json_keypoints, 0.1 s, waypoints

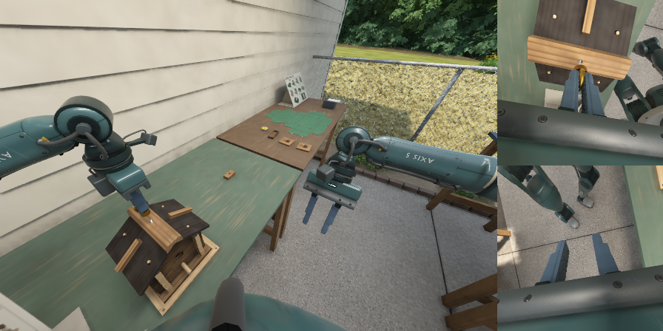R 333 -192 224, -38 33 -86, 65 76 0, 34. L 385 222 274, -1 0 -100, -65 -76 0, 7. Base. Head -5 38. Camera 115 -8 587, 78 -7 -62, -9 -100 0
{"right": {"points": [379.1, -231.2, 327.6, 315.4, -212.3, 224.1, 350.8, -171.3, 223.9]}, "left": {"points": [385.5, 222.4, 394.1, 376.2, 212.2, 274.2, 393.4, 232.4, 274.1]}, "base": [0.0, 0.0, 0.000], "head": [-0.088, 0.664]}

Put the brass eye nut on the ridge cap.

{"right": {"points": [379.5, -231.7, 327.5, 315.7, -212.5, 224.1, 351.0, -171.4, 224.1]}, "left": {"points": [385.5, 222.3, 376.1, 378.3, 214.7, 256.2, 391.2, 229.9, 256.1]}, "base": [-0.2, 0.2, 0.000]}
